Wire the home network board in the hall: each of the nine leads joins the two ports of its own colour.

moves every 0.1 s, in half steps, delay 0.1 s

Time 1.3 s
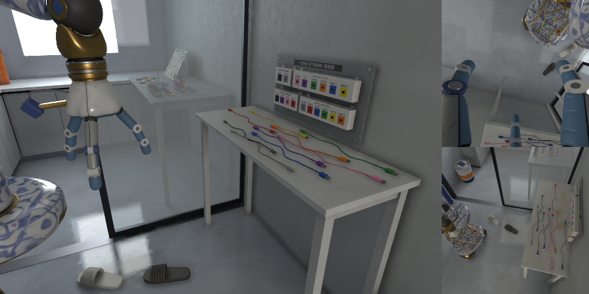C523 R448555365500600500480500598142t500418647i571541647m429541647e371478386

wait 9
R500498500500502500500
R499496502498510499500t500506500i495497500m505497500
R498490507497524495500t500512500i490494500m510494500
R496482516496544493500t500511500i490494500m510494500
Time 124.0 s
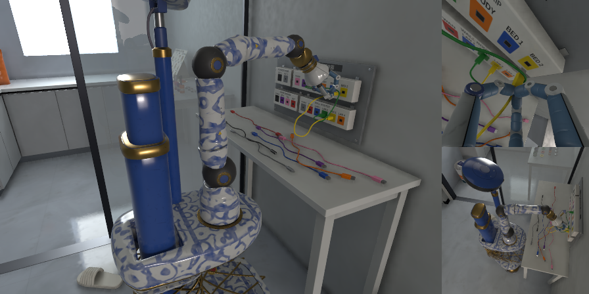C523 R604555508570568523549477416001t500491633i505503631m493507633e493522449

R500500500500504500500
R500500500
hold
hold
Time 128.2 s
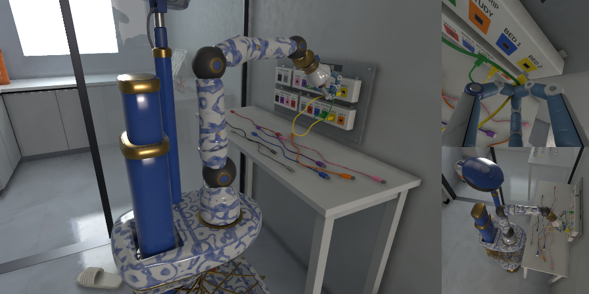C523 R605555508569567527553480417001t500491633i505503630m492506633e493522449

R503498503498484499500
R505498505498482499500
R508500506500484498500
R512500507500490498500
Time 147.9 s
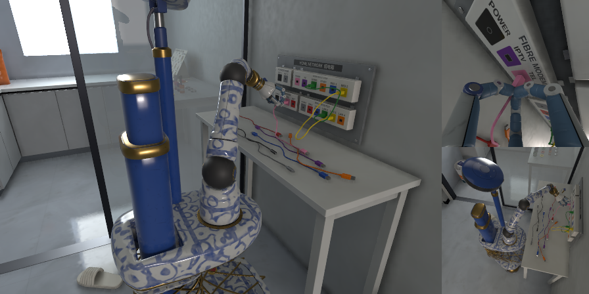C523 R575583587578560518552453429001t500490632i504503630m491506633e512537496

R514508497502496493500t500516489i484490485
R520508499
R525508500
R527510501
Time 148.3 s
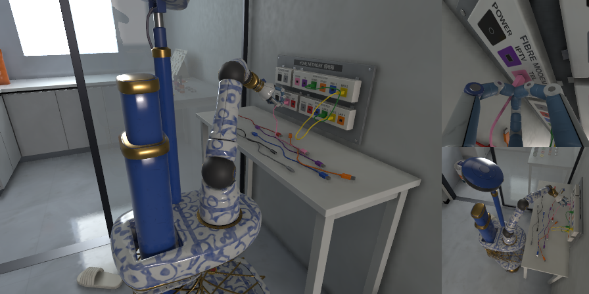C523 R575583587580556522553452430001t500491632i504503630m491507633e511535494

R529510501
R527510499
R518508499
R510506498
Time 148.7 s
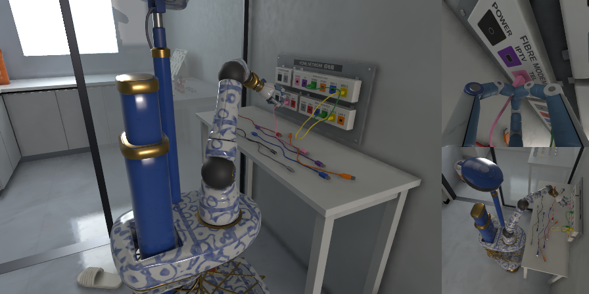C523 R575583587580556522553453430001t500491632i504503630m491507633e511536494

R509506496
hold
hold
R511508495500498498500t500521483i478487476m526484471
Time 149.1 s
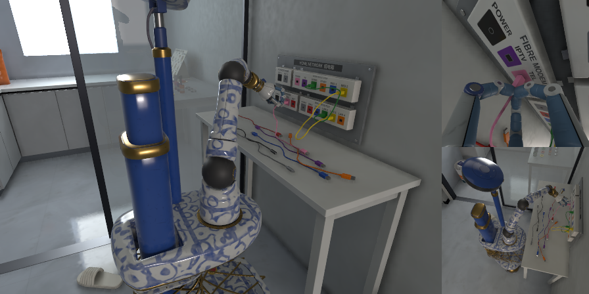C523 R575583587580556522553452429001t500491632i504503630m491507634e511535494

R511508495501496498500t500522482i477486474m527483469
R516508496t500522481i476486473m527483468
R520510497
R526510498
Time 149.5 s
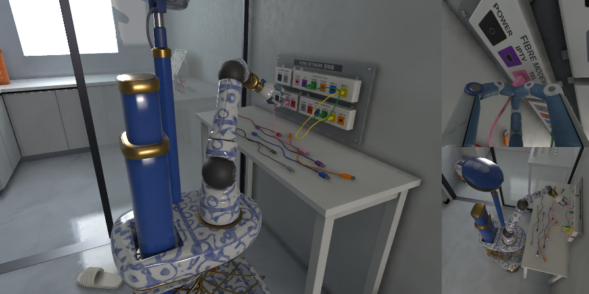C523 R575583587580555524554453430001t500491632i504503630m491507634e510535493

R529510499
R529512499
hold
R520510497
R511508495
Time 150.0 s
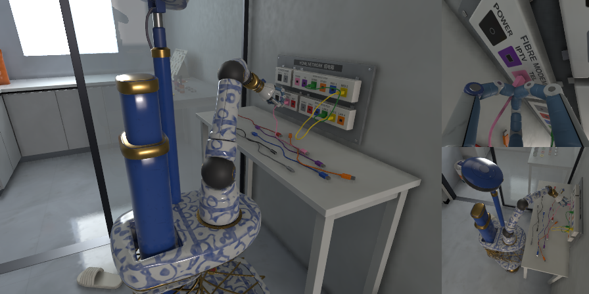C523 R575583587580555524554453430001t500491632i504503630m491507633e511535493

R509508496
hold
hold
R509508494t500519486i479487479m525484474
R506508492t500502502i496497500m508493496
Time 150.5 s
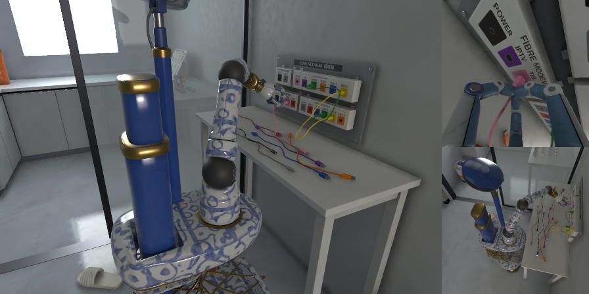C523 R575583587580555524554453430001t500491632i504503630m491507634e510535493

R504508493t500478512i523512514m482509510
R502508491t500468513i532518514m471515512
R491502490499498502500t500464509i538523513m466518511
R482494486500494506500t500482503i540525511m481511505
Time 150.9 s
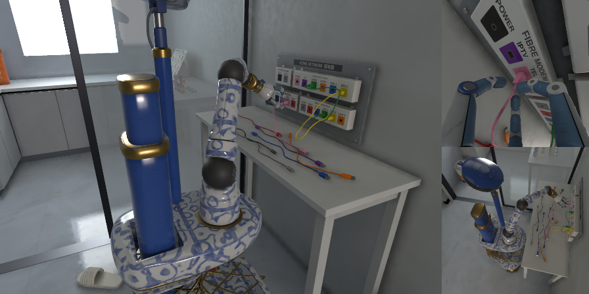C523 R574583586580555524554452430038t500468644i516508638m474515644e510534492

R470486479500484515500t500495501i518511504m493504501
R462482472498476525500t500502500i501501500
R470484470493470531500i493496500
R479488472492468533500t500499500
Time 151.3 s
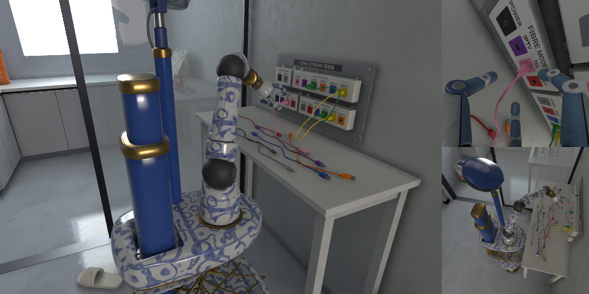C523 R568581581568565533568460439075t500457646i543525647m462522646e509529483

R485490473490466533500i496498500
R487490472486466533500
R485492465483462531500
R481494451482458527500
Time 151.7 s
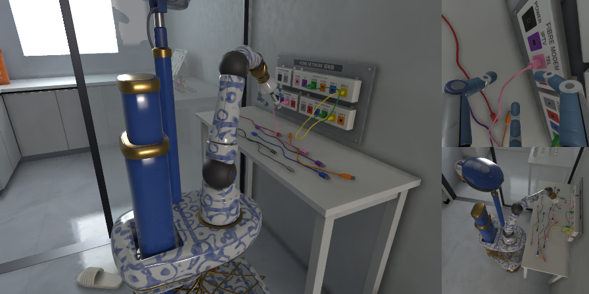C523 R564579575542581540588473461072t500456646i538522647m462522646e511526473

R473492424488456519500
R463496402497454511500
R459498387507460502500
R464502383516468498500
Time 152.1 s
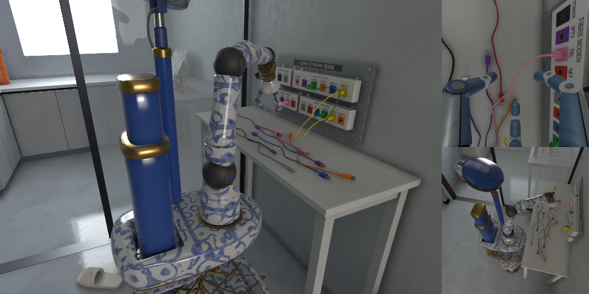C523 R557578559520587546598482493072t500456646i538522647m462522646e507523461

R474504379518476499500
R488508377515484502500
R507516381506496509500
R527522386500508515500
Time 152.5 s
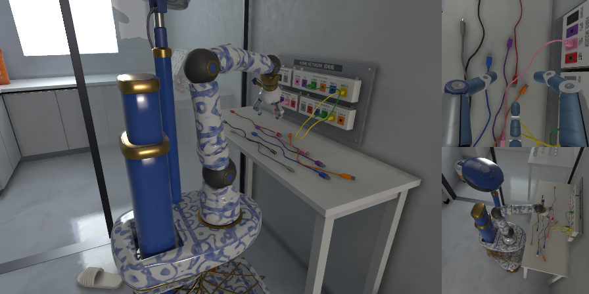C523 R552579534512580559598481505072t500456646i538522647m462522646e488522441

R543528390500520515500e483506473
R552532394503528514500
R555536398511536510500
R556540401516540504500
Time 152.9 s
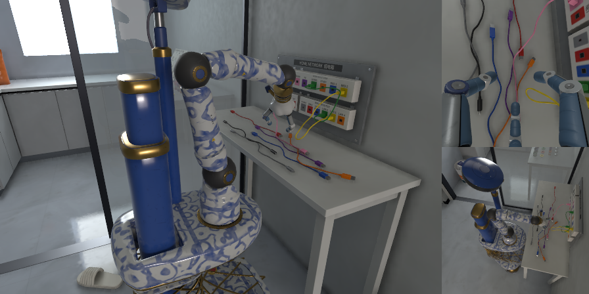C523 R562585511514579560599490489072t500456646i538522647m462522646e483524434

R548538412515538502500
R542538430513532501500
R528534454510522499500
R514528474506514499500
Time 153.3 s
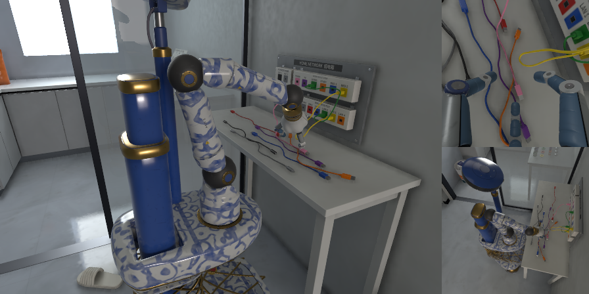C523 R572592495528572564593495464072t500456646i538522647m462522646e479525431

R507518488
hold
R500502500
hold
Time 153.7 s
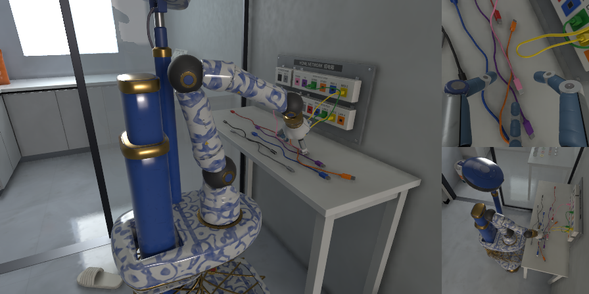C523 R573595492531570564592495461072t500456646i538522647m462522646e479526430

hold
hold
Re504502491
Re509506471
Re514510455
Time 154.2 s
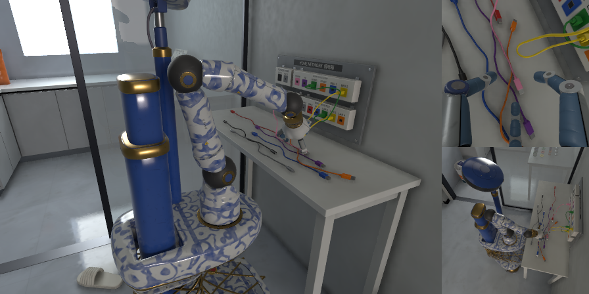C523 R573596492532570564592495461072t500456646i538522647m462522646e479526430

Re516512449
Re518514448
Re518516450
Re521518451
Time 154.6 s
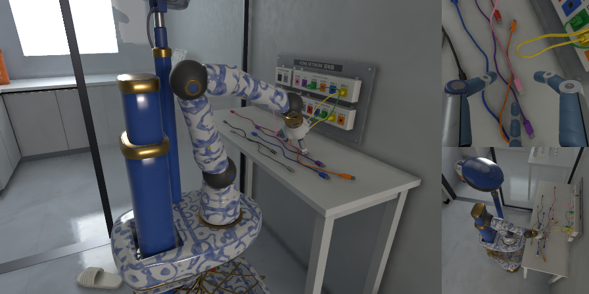C523 R573596492531571564592495461072t500456646i538522647m462522646e482528419

Re521518453
R502504500e518514465
R502512500
R500520500
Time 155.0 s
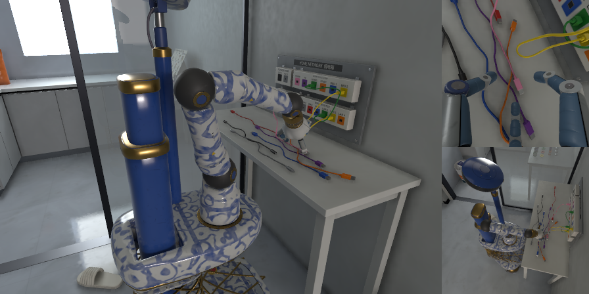C523 R573596492531571564592495461072t500456646i538522647m462522646e487532410

R500528500
R500526500
R500516500
R495508503
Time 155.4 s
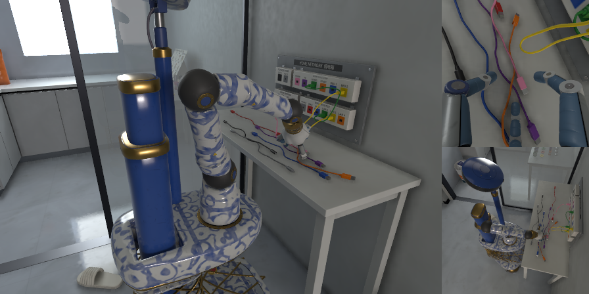C523 R573601492531571563592495461072t500456646i538522647m462522646e489532409

R486502510
R475500517m500499500
R466500521
R460500522m499499500
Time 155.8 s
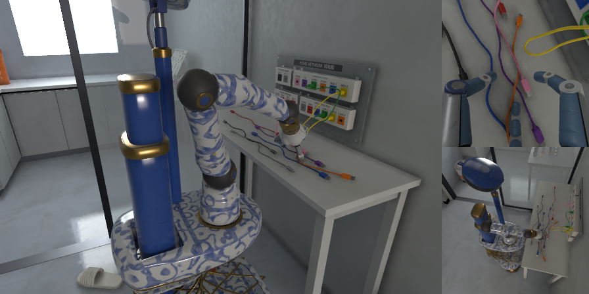C523 R571602494532571563592494460072t500456646i538522647m463523646e487532410

R461500524
R472500519m499499500
R486500510e499506490
R497498503m499499500
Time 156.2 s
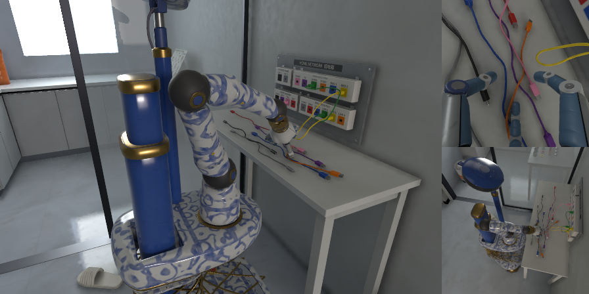C523 R563602499532571563592494460071t500456646i538522647m463522646e483532410

R503492497
R505482497
R503468497
R502464500m500501500e495506489
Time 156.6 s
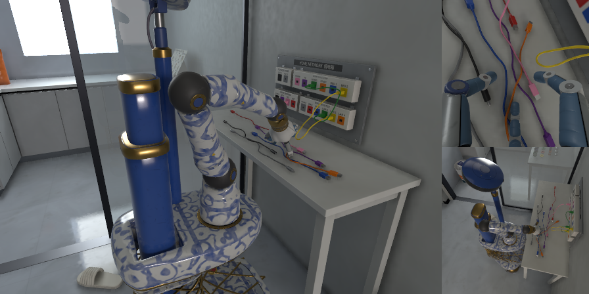C523 R563600499531571563592495461072t500456646i538522647m462521646e483533409

R500470500e500506485
R502478500e501504489
R500484500
hold
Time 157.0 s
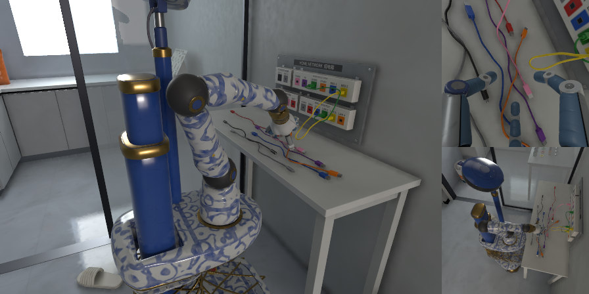C523 R563594498531571563592495461072t500456646i538522647m462522646e482534407

R500498500
hold
hold
R500498500495496495500t500504496i497498496m503498496
R500498500487492489500t500508492i492495490m508495490e499498504
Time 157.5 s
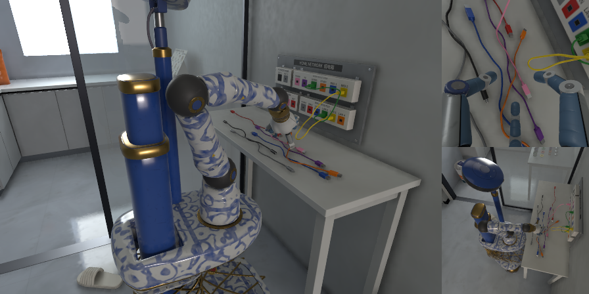C523 R563593498531571563592495461072t500456646i538522647m462522646e482534407

R500498502474482478500t500511488i490494487m510494487
R500498502464474470500t500511490i491495490m509495490e504490516
R500498502457468470500t500508494i491495495m509495495
R500498500453466470500t500505498i492495499m509495499e516486521
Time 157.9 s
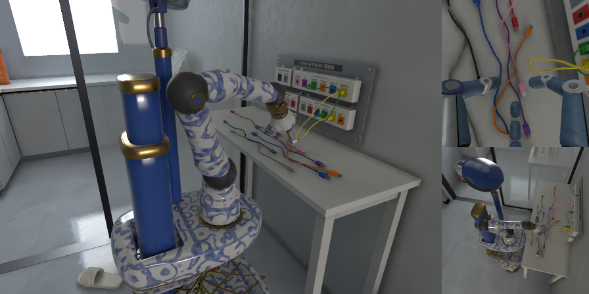C523 R563593498535576555594475475048t500468635i527516634m473516634e482533409

R500498502450462473500i490494499m511494500
R500496502451460477500t500503499i490494499m510494500
R500498502450458482500t500505499i495497499m505497499
R499498502451456486500t500509500i496498500m504498500
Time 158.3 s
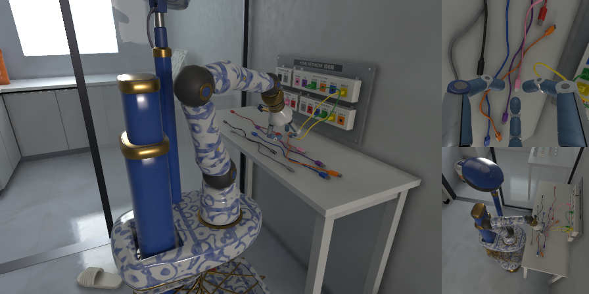C523 R563592498538585536588455513028t500473633i517510633m484509633e486530414

R499498504451454487500t500505500i499500500m501500499
R499498502452452491500t500503498i493496496m508496496
R499498504451452492500t500501500i499499500m501499500
R497500505451452492500t500504501
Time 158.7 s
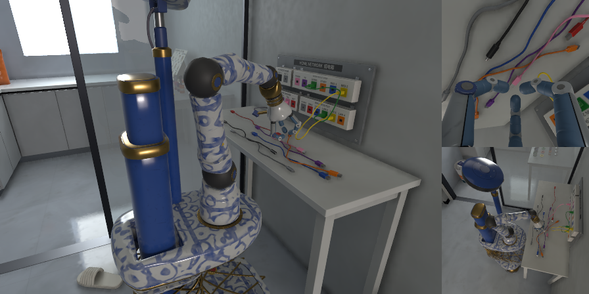C523 R563592498538591518571460557017t500480632i513508632m488507632e492526421

R494502510451452494500t500504501
R494504510451454494500t500503499i497498499m502499499
R498506515452454498500t500508494i489494492m510494492
R498508517451452502500t500501500i501501500m499501500
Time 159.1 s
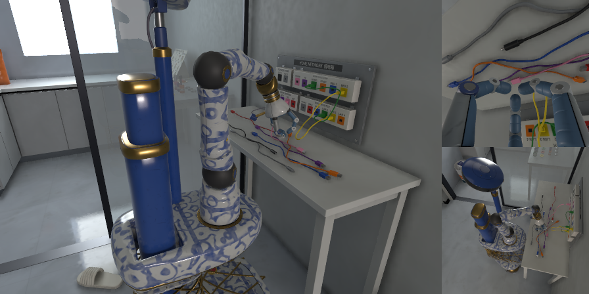C523 R562593499540592498543484589013t500484633i512507632m488507632e496523431

R501510518452450508500
R502512518452448512500i505504504
R505514519452448516500t500499501
R507516521453450518500
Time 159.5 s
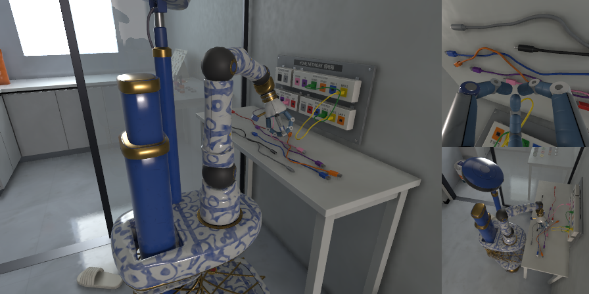C523 R562595502540590480507519598012t500485632i512507632m488507632e500521444

R513516519453450518500
R517514520453452518500
R518512516457460517500
R518512514464468513500
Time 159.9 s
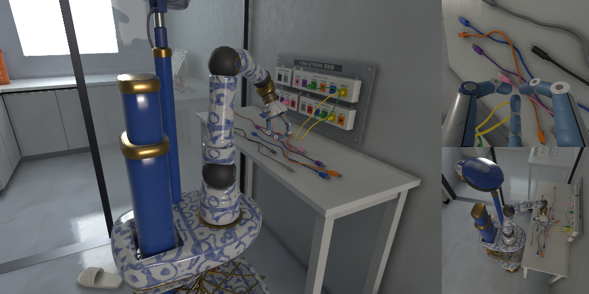C523 R565598506538585463468549581013t500485632i512507633m488507632e504522459

R515508509475478508500
R510506506485486506500
R505502503493492504500
R502500500496496501500
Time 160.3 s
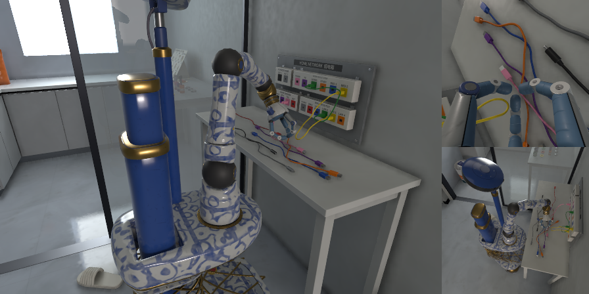C523 R568599508539580454451561563013t500485632i512507633m488507632e506524469

R500500498
hold
hold
hold
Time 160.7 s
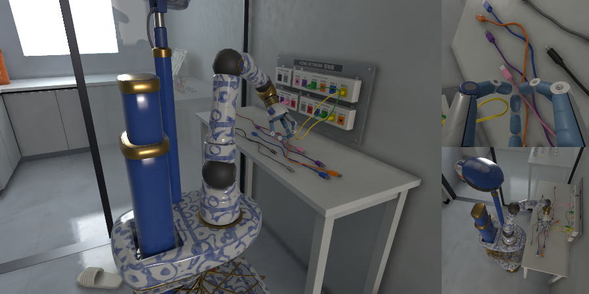C523 R568600508540579453449561561013t500485632i512507633m488507632e506524469

R509504494500506500500t500498500i502501500m498501500
R517510487500510500500
R528516481500514500500
R531520478500518500500
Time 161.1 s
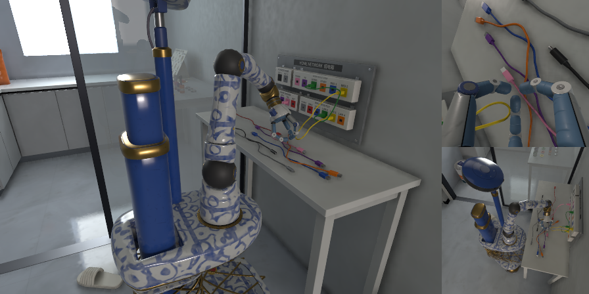C523 R570601506537579451452561563017t500484632i514508633m486508632e507524470

R528520481500516500500
R521518484500512500500
R514516488500508500500e501506514
R510518491
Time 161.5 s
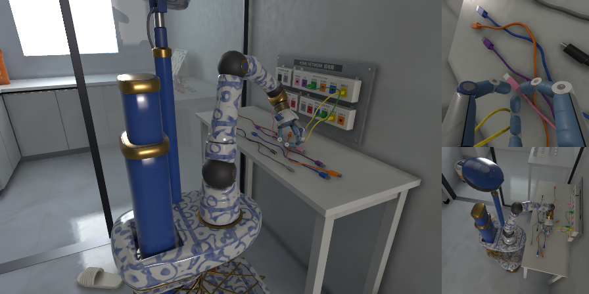C523 R575605502532579447459561568017t500483632i514508633m486508632e510526474

R505518497500502500500
R503514497
R500510500
hold
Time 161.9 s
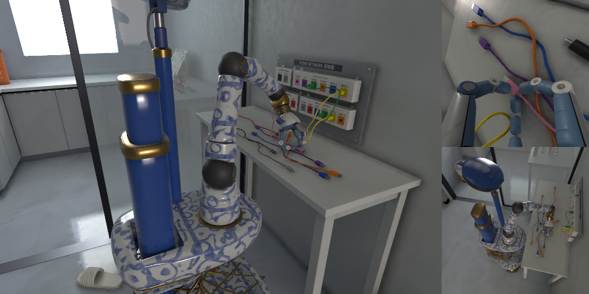C523 R576608501530579447460561568017t500483632i514507632m486508632e510527476

R501504498i501502501
hold
Ri502503501
Ri502503502
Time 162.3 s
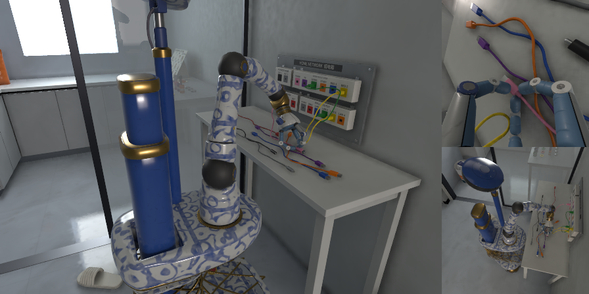C523 R576609501530579447460561568016t500483632i513507631m486508632e510527476

Rt500503500i499501502m502499500
R502506500t500505500i497500501m504498500
R502508500i497499501
R501508498t500504500i496499501m504498500
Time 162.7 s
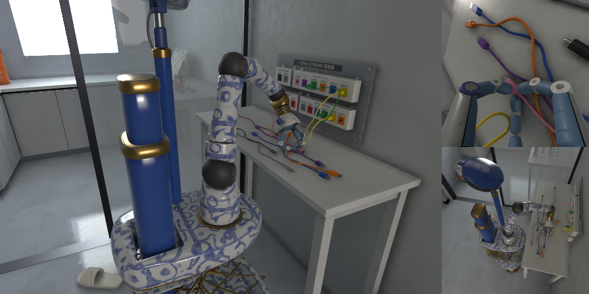C523 R576609502530579447460561568012t500487632i513506632m488507632e511527476

R501508498t500504500i496500501m504497500
Rt500500499i499502501m501499500
Rt500503498i495500498m505497497
R503502497t500503498m505497496
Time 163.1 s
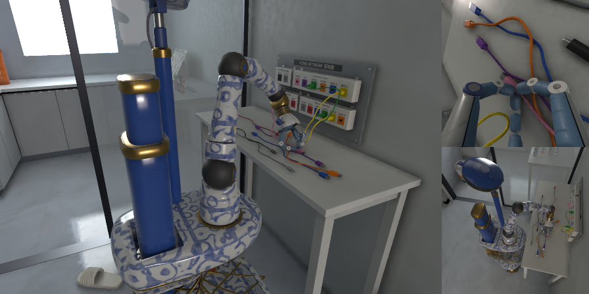C523 R576609502530579447460561568007t500489632i511503632m490506633e511527476

R503498497i495500498
R504492499t500503499i495500498
R501486498i494499497m506497496
R493478496t500503499i493499497m506497496
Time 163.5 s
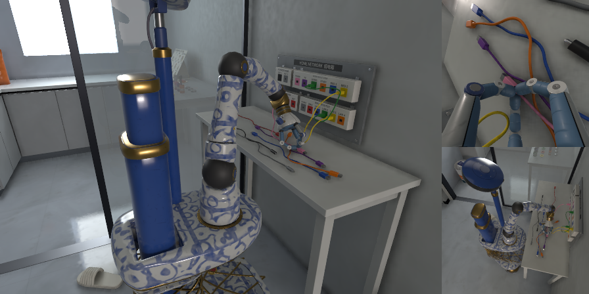C523 R576608501530579447460561568003t500492631i510503631m491504632e510527476

R486472493i493498496m507497496
R486476493t500503498i492497495m508496495
R491482496t500504498i491497494m509496494
Ri490496494
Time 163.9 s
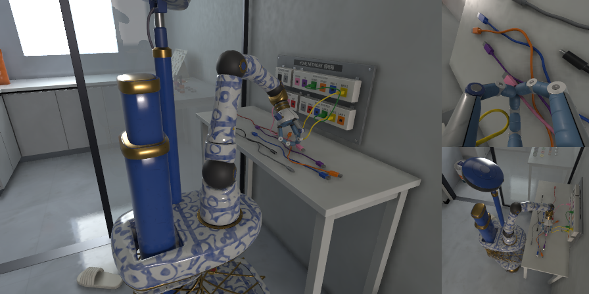C523 R574603500531579447460561568002t500493630i510504632m491504632e509525472

Rt500505497i489496493m510495492
Rt500505497m511495492
Ri489495492
R498498499500498500500
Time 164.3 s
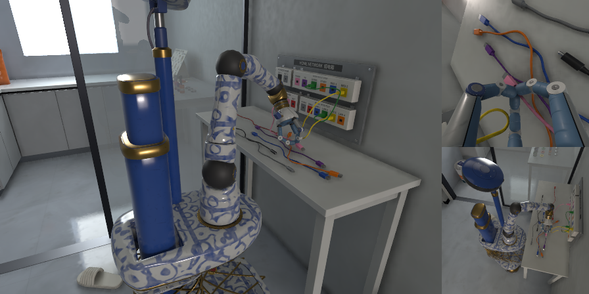C523 R574603500531579447460562568001t500494630i509504632m491504632e509525472

R488494493500492500500t500505497
R473486490500482500500
R455470503498466500500
R444454524496454499500
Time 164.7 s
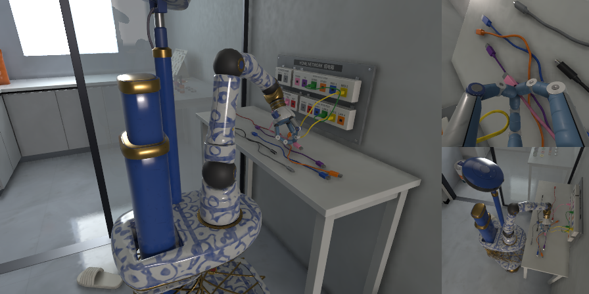C523 R570600499536579450454562564001t500494630i509504632m491504632e507524467

R442442550493448498500
R450436570493450496500
R457434585493452496500
R465434589493452496500
